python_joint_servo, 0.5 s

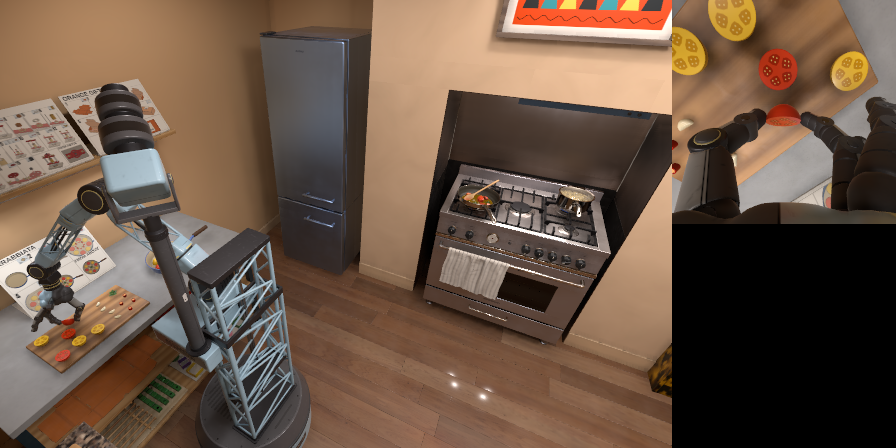R joints -15 42 16 98 -3 41 -20, 663 348 66, -7 13 -99, 65 76 6, 45, tips 0 -36 176, 30 110 167, 0 32 178, -30 111 168. Torso joints 489. Base. Camera -881 619 1288, 41 -71 -57, -87 -50 0
arm.servo_j([-0.260, 0.731, 0.282, 1.712, -0.059, 0.717, -0.355])
arm.gripper.move(0.045)
arm.move_thumb(0.000, -0.036, 0.176)
arm.move_index(0.030, 0.110, 0.167)
arm.move_middle(0.000, 0.032, 0.178)
arm.move_ring(-0.030, 0.111, 0.168)
torso.move(0.489)
base.move(0.000, 0.000, 0.000)

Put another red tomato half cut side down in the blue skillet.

arm.servo_j([0.012, 0.919, 0.392, 1.559, 0.375, 1.087, -0.819])
arm.gripper.move(0.030)
arm.move_thumb(0.000, -0.033, 0.175)
arm.move_middle(0.000, 0.028, 0.177)
